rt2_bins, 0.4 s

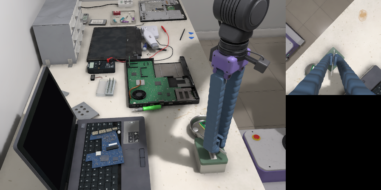R 694 476 101, 0 1 -100, 79 61 0, 2. Camera 930 1051 748, -3 -78 -62, -100 6 -2

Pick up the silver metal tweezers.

0 130 111 138 157 146 98 255
